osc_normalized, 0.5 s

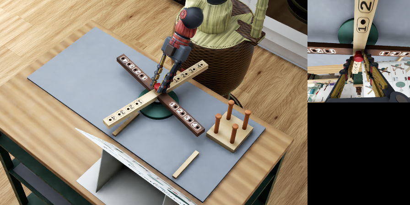R 530 107 987, 60 -4 -80, 6 100 0, 30. Camera 1472 869 2346, -49 -41 -77, -64 77 0

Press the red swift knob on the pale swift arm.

[-0.011, 0.000, -0.048, 0.000, 0.000, 0.000, 0.67]
